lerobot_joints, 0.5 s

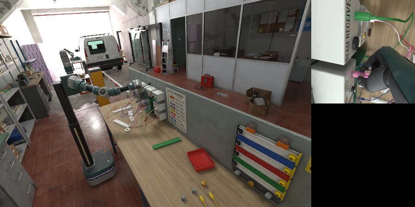R joints 62 46 -18 37 64 -85 95, 678 -484 1166, 59 71 -40, -6 -45 -89, 1, tips 13 37 123, 16 59 125, 7 45 63, -10 43 56, -22 42 51. Torso joints 886. Base. Camera 89 -1814 1763, 40 80 -44, 86 -49 -11
{"j1.pos": 62.2, "j2.pos": 46.2, "j3.pos": -18.0, "j4.pos": 37.4, "j5.pos": 64.3, "j6.pos": -85.2, "j7.pos": 95.4, "grip.pos": 1, "thumb_x.pos": 13.0, "thumb_y.pos": 36.6, "thumb_z.pos": 123.4, "index_x.pos": 15.6, "index_y.pos": 59.4, "index_z.pos": 125.2, "middle_x.pos": 6.9, "middle_y.pos": 45.4, "middle_z.pos": 62.9, "ring_x.pos": -9.9, "ring_y.pos": 42.7, "ring_z.pos": 56.2, "little_x.pos": -22.1, "little_y.pos": 41.9, "little_z.pos": 50.8, "t1.pos": 885.9, "forward.pos": 0.0, "left.pos": 0.0, "turn_left.pos": 0.0}

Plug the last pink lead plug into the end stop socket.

{"j1.pos": 60.8, "j2.pos": 46.7, "j3.pos": -17.3, "j4.pos": 39.4, "j5.pos": 65.1, "j6.pos": -85.1, "j7.pos": 95.7, "grip.pos": 3, "thumb_x.pos": 13.0, "thumb_y.pos": 35.6, "thumb_z.pos": 123.4, "index_x.pos": 15.5, "index_y.pos": 60.7, "index_z.pos": 125.3, "middle_x.pos": 6.9, "middle_y.pos": 45.4, "middle_z.pos": 62.8, "ring_x.pos": -9.9, "ring_y.pos": 42.8, "ring_z.pos": 56.0, "little_x.pos": -21.7, "little_y.pos": 42.0, "little_z.pos": 50.7, "t1.pos": 885.8, "forward.pos": 0.3, "left.pos": 0.0, "turn_left.pos": 0.1}
